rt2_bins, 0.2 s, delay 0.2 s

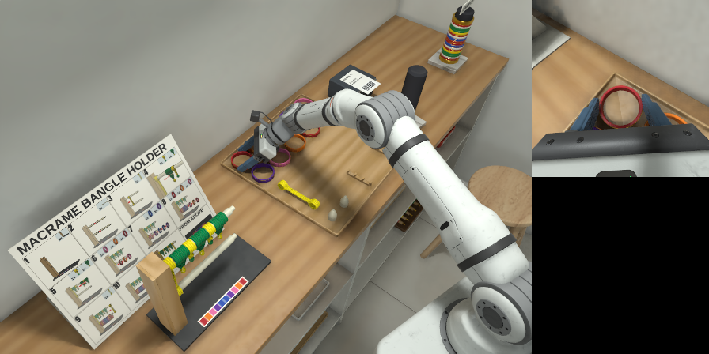R 824 92 22, 38 59 -71, 84 -55 0, 68. Base. Camera 15 547 1015, 54 -36 -76, -56 -83 0

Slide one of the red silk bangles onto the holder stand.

0 128 128 134 128 128 128 122 128 128 128
